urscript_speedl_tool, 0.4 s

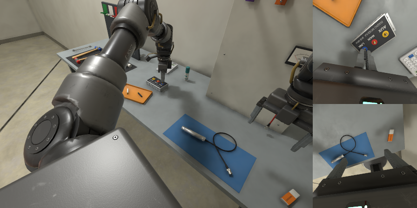R 337 351 256, 0 100 0, 60 0 -80, 110. L 38 481 731, 0 100 0, 11 0 99, 7. Camera 544, 0 68 73, 100 0 0

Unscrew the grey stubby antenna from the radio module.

speedl(in_tool([0.000, 0.000, 0.000, 0.00, 0.00, 0.00]), a=5) # right
rq_move(0) # right
speedl(in_tool([0.000, 0.000, 0.000, 0.01, 0.00, -2.10]), a=5) # left
rq_move(255) # left
